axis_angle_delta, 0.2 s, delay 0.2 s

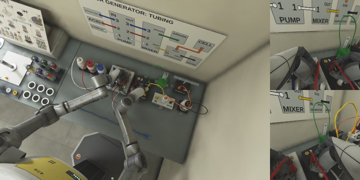R 676 -16 66, 42 39 -82, 74 -67 6, 14, tips 15 30 134, 16 72 136, 7 47 80, -11 43 71. L 670 63 81, 11 -57 -81, -99 -17 -1, 14, tips 15 -29 134, 16 -72 136, 7 -45 78, -11 -43 71. Base. Camera 399 -164 1231, 20 12 -97, 50 -87 0

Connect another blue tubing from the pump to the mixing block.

right position: -1.4 -1.3 3.3; rotation: -0.83 0.20 0.53 0.5; gripper: 1.4; thumb: 0.0 0.0 0.0; index: 0.0 0.0 -0.1; middle: 0.0 0.0 0.0; ring: 0.0 0.0 0.0
left position: -0.2 1.1 1.7; gripper: 1.4; thumb: 0.0 0.0 0.0; index: 0.0 0.0 0.0; middle: -0.1 -0.1 0.1; ring: 0.0 0.0 0.0
base: 0.0 0.0 0.0
